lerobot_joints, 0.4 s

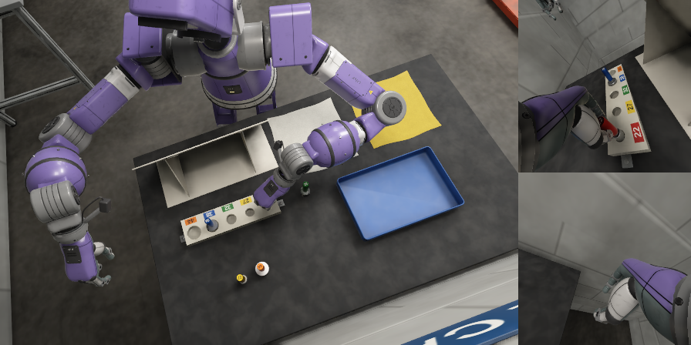R joints 100 49 -52 88 -119 88 -151, 600 -280 324, 0 0 -100, 100 0 0, 20, tips 15 22 124, 15 72 126, 7 43 74, -10 40 66. L joints 64 56 -62 129 56 -59 13, 383 90 92, -1 -1 -100, -57 82 0, 5, tips 15 -33 123, 16 -62 124, 7 -45 63, -10 -43 57. Torso joints 475. Base. Camera 698 154 1092, -38 -8 -92, 3 99 -10
{"right_j1.pos": 100.1, "right_j2.pos": 49.0, "right_j3.pos": -52.3, "right_j4.pos": 87.8, "right_j5.pos": -118.6, "right_j6.pos": 87.6, "right_j7.pos": -151.0, "right_grip.pos": 21, "right_thumb_x.pos": 15.3, "right_thumb_y.pos": 22.3, "right_thumb_z.pos": 124.4, "right_index_x.pos": 14.9, "right_index_y.pos": 72.2, "right_index_z.pos": 125.8, "right_middle_x.pos": 6.7, "right_middle_y.pos": 43.1, "right_middle_z.pos": 74.1, "right_ring_x.pos": -10.1, "right_ring_y.pos": 40.1, "right_ring_z.pos": 65.9, "left_j1.pos": 63.9, "left_j2.pos": 55.8, "left_j3.pos": -61.8, "left_j4.pos": 129.2, "left_j5.pos": 56.5, "left_j6.pos": -59.4, "left_j7.pos": 12.6, "left_grip.pos": 5, "left_thumb_x.pos": 15.1, "left_thumb_y.pos": -33.5, "left_thumb_z.pos": 122.9, "left_index_x.pos": 15.6, "left_index_y.pos": -62.0, "left_index_z.pos": 124.2, "left_middle_x.pos": 6.7, "left_middle_y.pos": -44.6, "left_middle_z.pos": 62.9, "left_ring_x.pos": -10.1, "left_ring_y.pos": -42.5, "left_ring_z.pos": 56.7, "t1.pos": 475.1, "forward.pos": 0.0, "left.pos": 0.0, "turn_left.pos": 0.0}

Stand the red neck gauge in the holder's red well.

{"right_j1.pos": 100.1, "right_j2.pos": 49.1, "right_j3.pos": -52.3, "right_j4.pos": 87.8, "right_j5.pos": -118.6, "right_j6.pos": 87.5, "right_j7.pos": -151.0, "right_grip.pos": 21, "right_thumb_x.pos": 15.4, "right_thumb_y.pos": 22.1, "right_thumb_z.pos": 124.4, "right_index_x.pos": 14.8, "right_index_y.pos": 72.1, "right_index_z.pos": 125.7, "right_middle_x.pos": 6.7, "right_middle_y.pos": 43.2, "right_middle_z.pos": 74.2, "right_ring_x.pos": -10.0, "right_ring_y.pos": 40.1, "right_ring_z.pos": 65.1, "left_j1.pos": 62.8, "left_j2.pos": 55.5, "left_j3.pos": -62.3, "left_j4.pos": 128.4, "left_j5.pos": 55.2, "left_j6.pos": -58.3, "left_j7.pos": 12.2, "left_grip.pos": 0, "left_thumb_x.pos": 17.5, "left_thumb_y.pos": -55.9, "left_thumb_z.pos": 113.8, "left_index_x.pos": 19.4, "left_index_y.pos": -39.3, "left_index_z.pos": 115.0, "left_middle_x.pos": 6.6, "left_middle_y.pos": -44.7, "left_middle_z.pos": 62.9, "left_ring_x.pos": -10.1, "left_ring_y.pos": -42.5, "left_ring_z.pos": 56.6, "t1.pos": 475.2, "forward.pos": -0.2, "left.pos": -0.2, "turn_left.pos": 0.0}
